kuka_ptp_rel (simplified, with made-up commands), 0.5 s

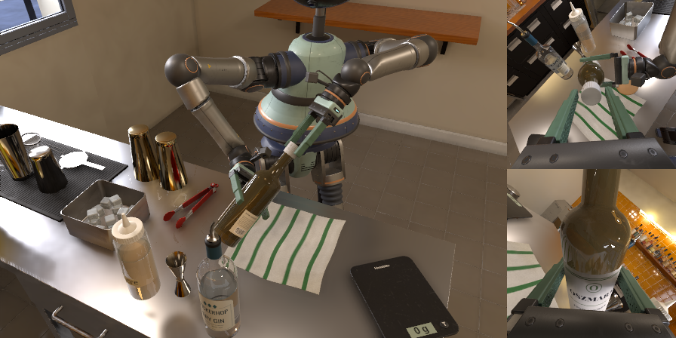R joints -46 127 -2 128 -32 -80 -75, 508 -382 161, 99 -15 3, -13 -70 70, 76. L joints 114 -7 -95 66 -61 44 -25, 458 -256 274, 17 -73 -66, -97 -1 -24, 47. Torso joints 382. Camera 1181 -593 821, -75 24 -61, 32 95 -2

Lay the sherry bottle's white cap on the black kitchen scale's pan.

R: GRIP(65.9)
L: PTP_REL {A1 0.39, A2 -0.13, A3 -0.22, A4 -0.05, A5 0.10, A6 0.01, A7 1.17}
L: GRIP(0.1)
